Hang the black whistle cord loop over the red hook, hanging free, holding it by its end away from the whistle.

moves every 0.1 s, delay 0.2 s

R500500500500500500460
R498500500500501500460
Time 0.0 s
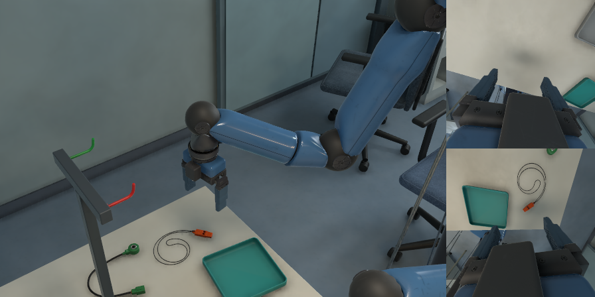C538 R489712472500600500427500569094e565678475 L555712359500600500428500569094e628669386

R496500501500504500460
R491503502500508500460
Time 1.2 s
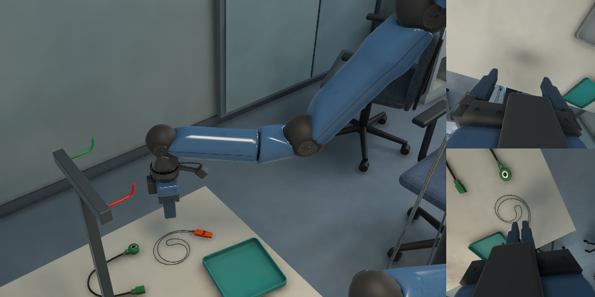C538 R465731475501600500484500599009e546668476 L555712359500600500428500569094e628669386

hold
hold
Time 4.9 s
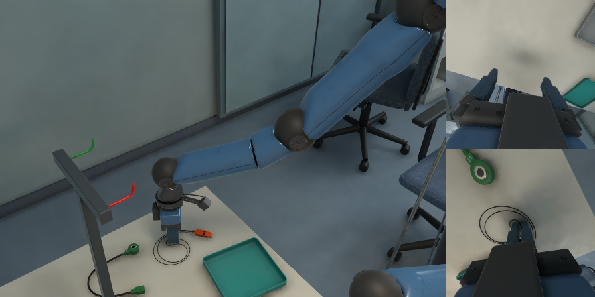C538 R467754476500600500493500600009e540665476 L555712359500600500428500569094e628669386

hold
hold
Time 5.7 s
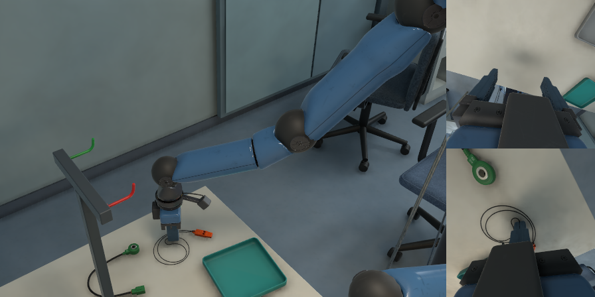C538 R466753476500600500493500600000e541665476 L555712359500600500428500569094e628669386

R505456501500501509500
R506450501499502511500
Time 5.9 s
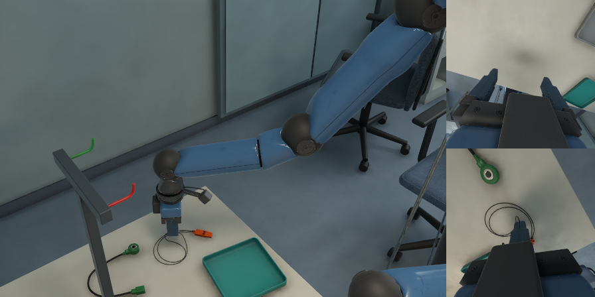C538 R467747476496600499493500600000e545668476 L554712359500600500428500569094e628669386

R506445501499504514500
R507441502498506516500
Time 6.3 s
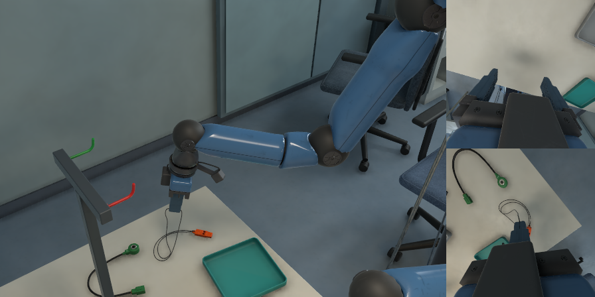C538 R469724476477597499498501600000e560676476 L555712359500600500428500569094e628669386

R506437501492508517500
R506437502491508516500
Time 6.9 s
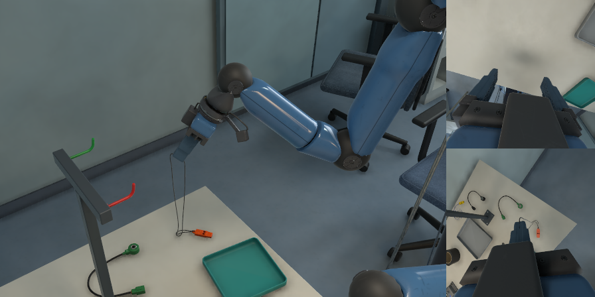C538 R474682477442580489511521597000e573680478 L555712359500600500428500569094e628669386

R501437500484504515500
R500436498483504513500
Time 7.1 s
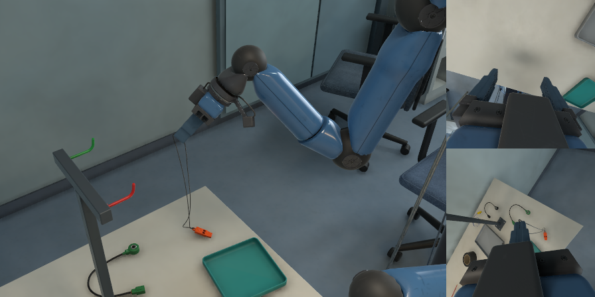C538 R475668478432571485513532594000e574680479 L555712359500600500428500569094e628669386

R500437494484503511500
R500438490484502508500
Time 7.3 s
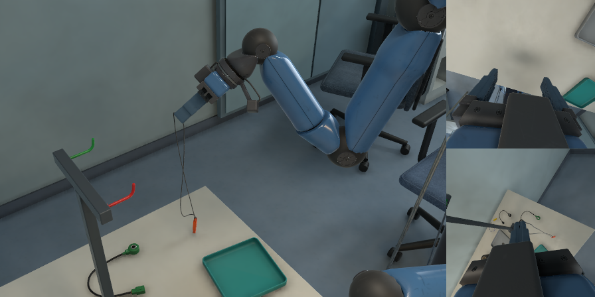C538 R476654477424561479511545589000e571680480 L555712359500600500428500569094e628669386

R500444484484502504500
R501452479485502500500
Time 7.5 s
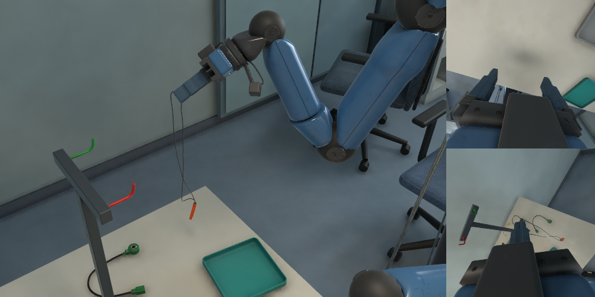C538 R476640476419552474510556582000e566678482 L555712359500600500428500569094e628669386

R501464474486501498500
R502475469487501496500
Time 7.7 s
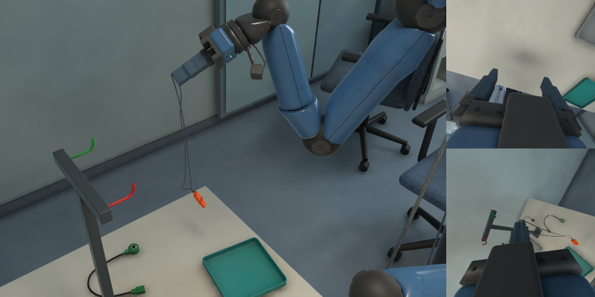C538 R476628472418547469510566575000e557674484 L555712359500600500428500569094e628669386

R503486463487501495500
R503494459487501495500
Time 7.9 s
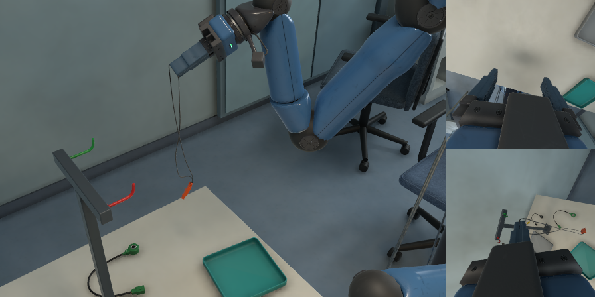C538 R476621466418546465512573567000e550671483 L555712359500600500428500569094e628669386

R503498455488501494500
R503500451488500493500
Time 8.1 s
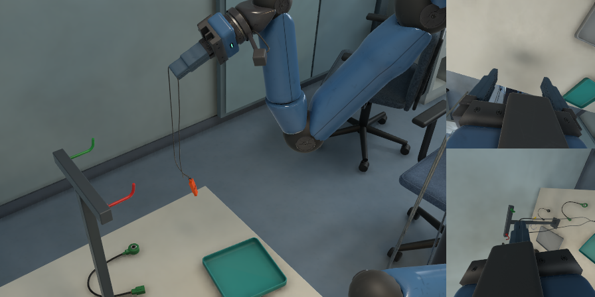C538 R477619457420546461516579559000e546669480 L555712359500600500428500569094e628669386

R503500451488500493500
R503500453488501493500
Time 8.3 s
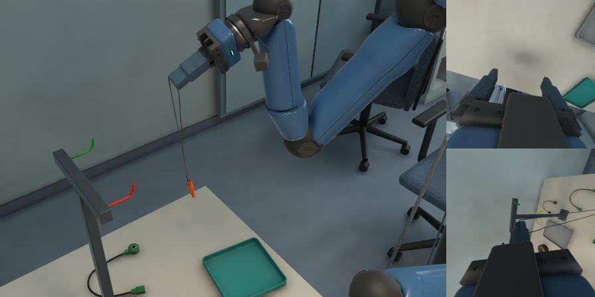C538 R477618447422546458520583552000e545668475 L555712359500600500428500569094e628669386

R504500458489501493500
R504501463491501493500
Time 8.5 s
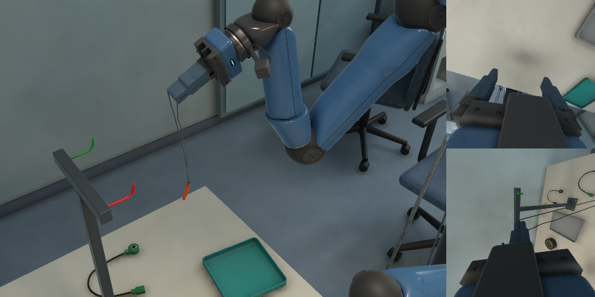C538 R478618436424546454525586544000e546668469 L555712359500600500428500569094e628669386

R503502468493501493500
R502503472494500493500
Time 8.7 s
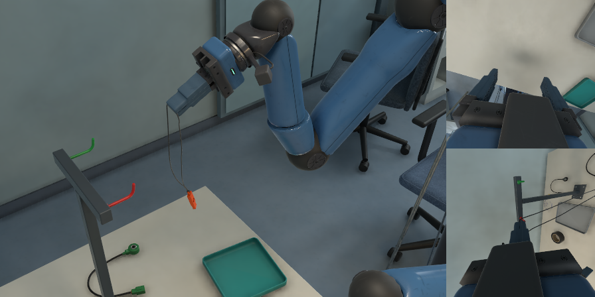C538 R478619427426546451531588537000e546667464 L555712359500600500428500569094e628669386

R501503478496500495500
R501502483498500497500
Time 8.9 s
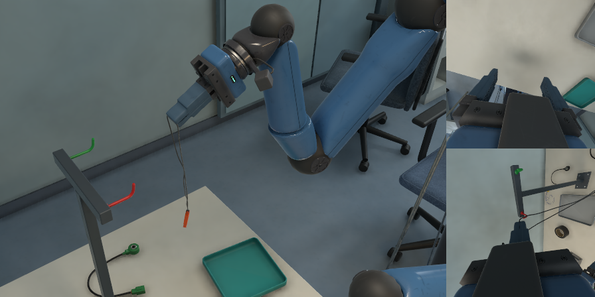C538 R479619420429548449536588532000e546667459 L555712359500600500428500569094e628669386

R502501488
R501501493500500499500
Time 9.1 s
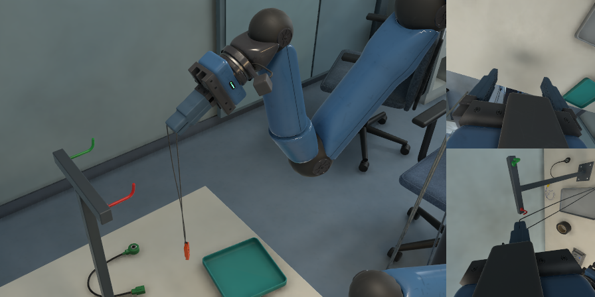C538 R479620415430549448539587530000e546666457 L555712359500600500428500569094e628669386

R501500496
hold
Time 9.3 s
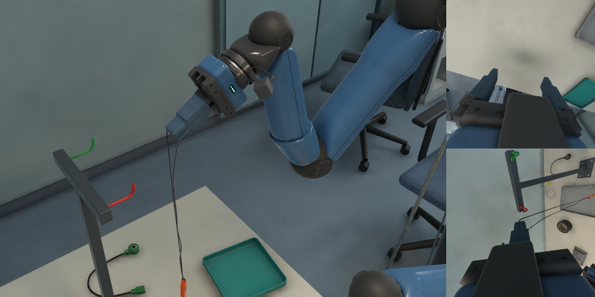C538 R479620413431550448540587529000e546666455 L555712359500600500428500569094e628669386

hold
R500500501
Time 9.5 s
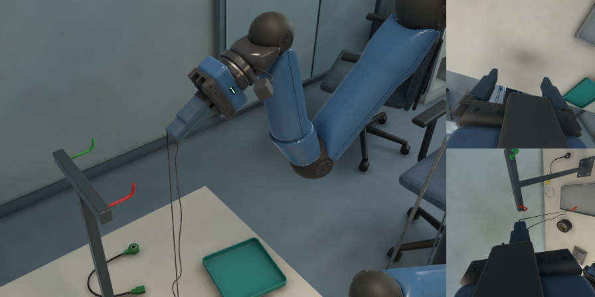C538 R479620412431550448540587529000e546666454 L555712359500600500428500569094e628669386

hold
hold
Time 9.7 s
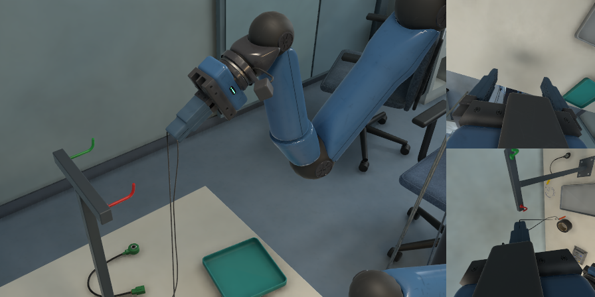C538 R479620412431550448540587529000e546666454 L555712359500600500428500569094e628669386

hold
hold
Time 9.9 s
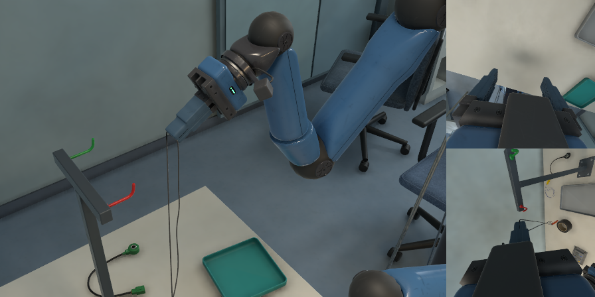C538 R479621412431550448540587529000e546666455 L555712359500600500428500569094e628669386

hold
hold
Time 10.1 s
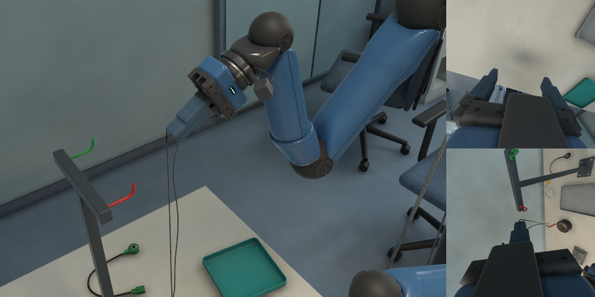C538 R479621412431550448540587529000e546666455 L555712359500600500428500569094e628669386

hold
hold
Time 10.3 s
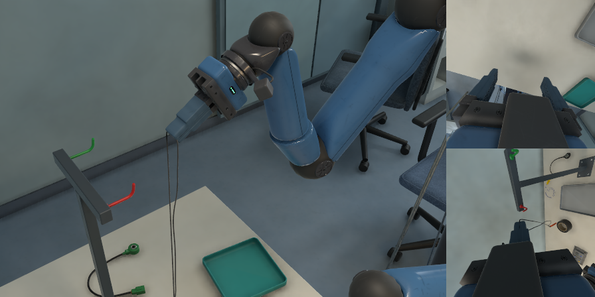C538 R479621412431550448540587529000e546666455 L555712359500600500428500569094e628669386

hold
hold
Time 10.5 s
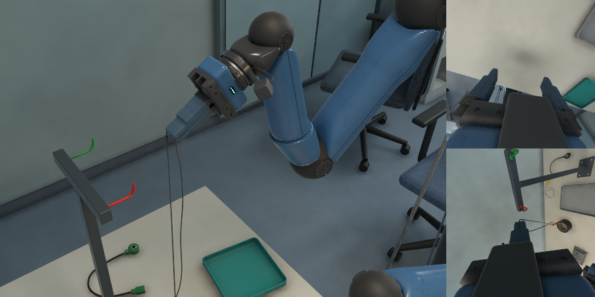C538 R479621412431550448540587529000e546666455 L555712359500600500428500569094e628669386

hold
hold
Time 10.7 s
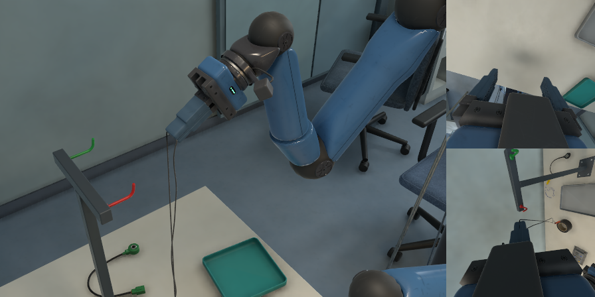C538 R479621412431550448540587529000e546666455 L555712359500600500428500569094e628669386

hold
hold
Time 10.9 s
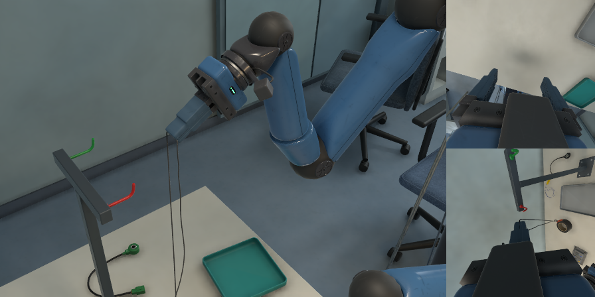C538 R479621412431550448540587529000e546666455 L555712359500600500428500569094e628669386

hold
hold
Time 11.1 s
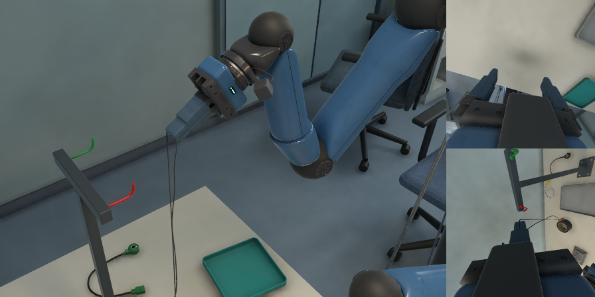C538 R479621412431550448540587529000e546666455 L555712359500600500428500569094e628669386

hold
hold
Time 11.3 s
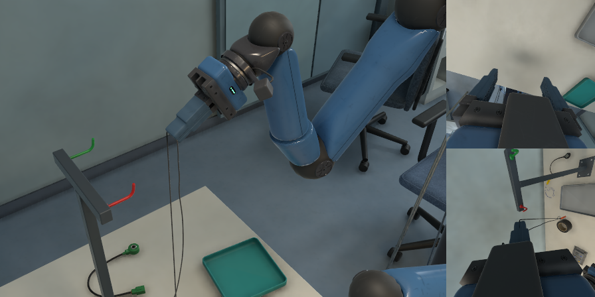C538 R479621412431550448540587529000e546666455 L555712359500600500428500569094e628669386

hold
hold
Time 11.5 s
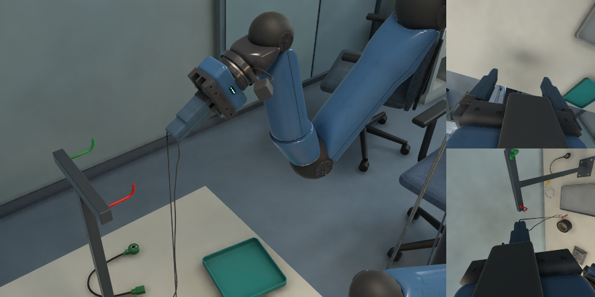C538 R479621412431550448540587529000e546666455 L555712359500600500428500569094e628669386

hold
hold
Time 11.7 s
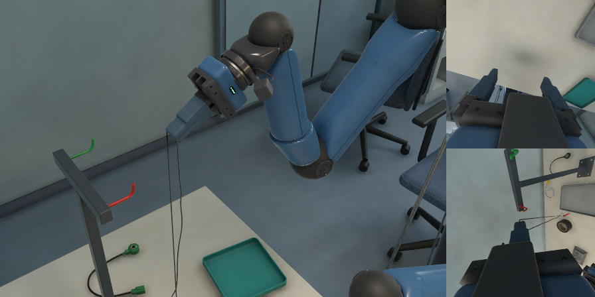C538 R479621412431550448540587529000e546666455 L555712359500600500428500569094e628669386

hold
hold
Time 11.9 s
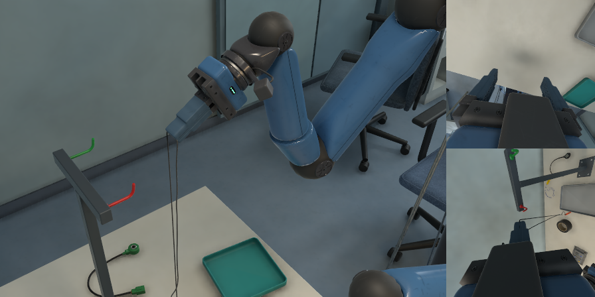C538 R479621412431550448540587529000e546666455 L555712359500600500428500569094e628669386

hold
hold
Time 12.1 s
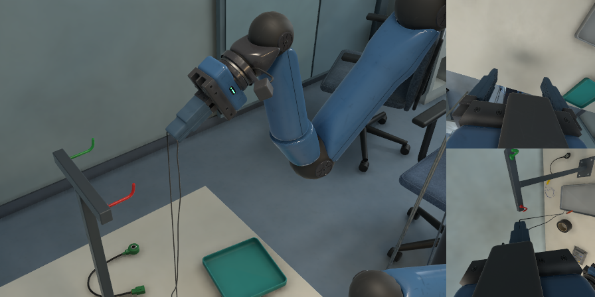C538 R479621412431550448540587529000e546666455 L555712359500600500428500569094e628669386

hold
hold
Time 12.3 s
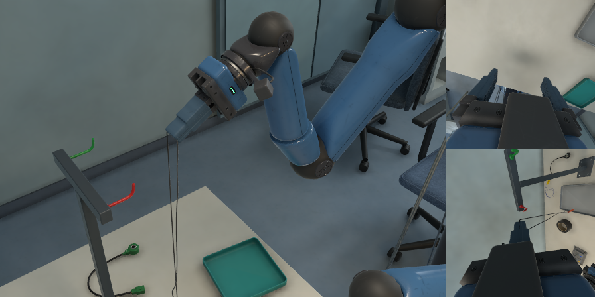C538 R479621412431550448540587529000e546666455 L555712359500600500428500569094e628669386

hold
hold
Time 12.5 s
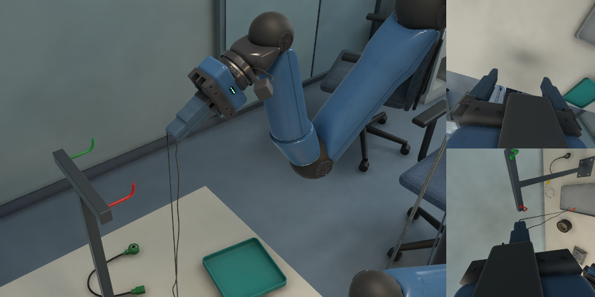C538 R479621412431550448540587529000e546666455 L555712359500600500428500569094e628669386

hold
hold
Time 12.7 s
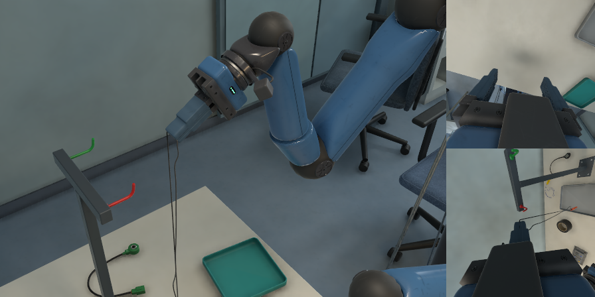C538 R479621412431550448540587529000e546666455 L555712359500600500428500569094e628669386

hold
hold
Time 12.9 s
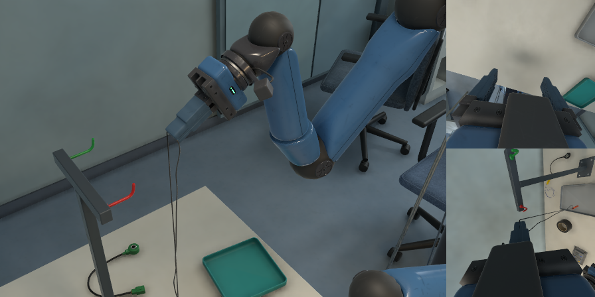C538 R479621412431550448540587529000e546666455 L555712359500600500428500569094e628669386

hold
hold
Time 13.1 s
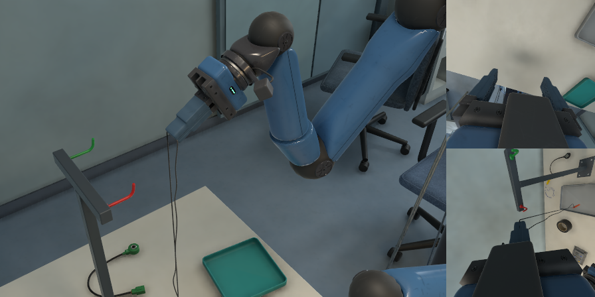C538 R479621412431550448540587529000e546666455 L555712359500600500428500569094e628669386

hold
hold
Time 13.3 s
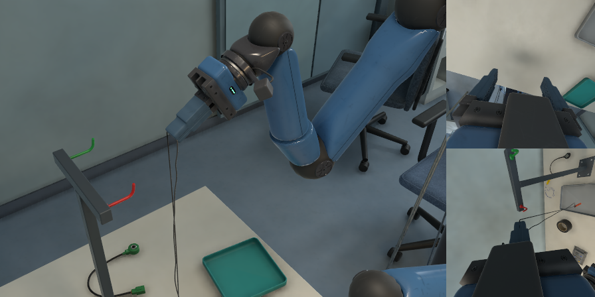C538 R479621412431550448540587529000e546666455 L555712359500600500428500569094e628669386

hold
hold
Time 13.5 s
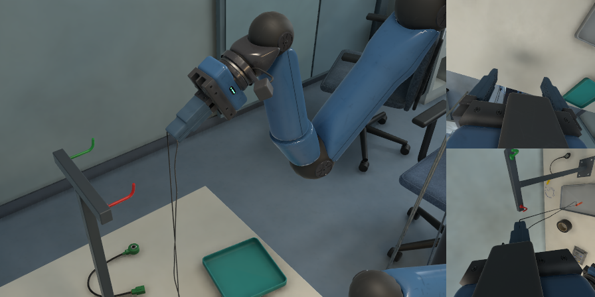C538 R479621412431550448540587529000e546666455 L555712359500600500428500569094e628669386

hold
hold
